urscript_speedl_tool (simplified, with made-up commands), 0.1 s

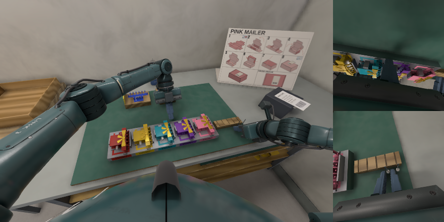R 319 447 329, -15 77 62, 97 -1 24, 13. L 20 418 373, 17 87 -46, 97 -6 24, 0. Base. Head 0 46. Camera 1309, 0 72 70, 100 0 0

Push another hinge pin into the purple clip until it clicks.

right: speedl(in_tool([0.006, 0.004, 0.015, 0.00, 0.00, 0.00]), a=5)
right: rq_move(225)
left: speedl(in_tool([0.000, 0.000, 0.000, 0.00, 0.00, 0.00]), a=5)
left: rq_move(255)
set_base([0.000, 0.000, 0.00])
set_head([0.00, 0.00])
